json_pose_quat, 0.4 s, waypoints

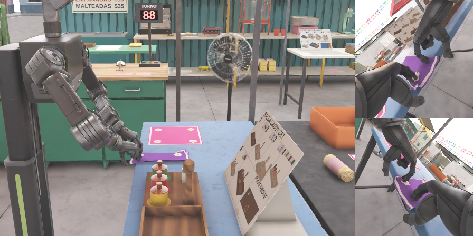R 337 -39 9, 19 13 -97, 80 55 23, 40, tips 13 13 105, 20 65 105, 5 66 105, -8 34 55, -18 33 50. L 336 56 8, 22 -10 -97, -88 41 -24, 40, tips 12 -13 104, 20 -66 106, 5 -66 106, -8 -33 55, -18 -32 50. Base. Camera 479 -1520 670, 3 95 -31, 100 -3 0
{"right": {"position": [0.337, -0.039, 0.009], "rotation": [0.054, 0.463, 0.878, 0.103], "gripper": 0.040, "thumb": [0.013, 0.013, 0.105], "index": [0.020, 0.065, 0.105], "middle": [0.005, 0.066, 0.105], "ring": [-0.008, 0.034, 0.055], "little": [-0.018, 0.033, 0.050]}, "left": {"position": [0.336, 0.056, 0.008], "rotation": [0.066, -0.535, 0.836, -0.100], "gripper": 0.040, "thumb": [0.012, -0.013, 0.104], "index": [0.020, -0.066, 0.106], "middle": [0.005, -0.066, 0.106], "ring": [-0.008, -0.033, 0.055], "little": [-0.018, -0.032, 0.050]}, "base": [0.000, 0.000, 0.000]}

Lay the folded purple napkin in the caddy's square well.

{"right": {"position": [0.340, -0.038, 0.000], "rotation": [0.135, 0.447, 0.846, 0.259], "gripper": 0.035, "thumb": [0.013, 0.015, 0.105], "index": [0.020, 0.063, 0.105], "middle": [0.005, 0.064, 0.105], "ring": [-0.008, 0.033, 0.055], "little": [-0.017, 0.033, 0.049]}, "left": {"position": [0.338, 0.055, 0.000], "rotation": [0.161, -0.516, 0.805, -0.245], "gripper": 0.035, "thumb": [0.012, -0.016, 0.104], "index": [0.020, -0.063, 0.106], "middle": [0.005, -0.062, 0.105], "ring": [-0.008, -0.034, 0.055], "little": [-0.018, -0.033, 0.049]}}
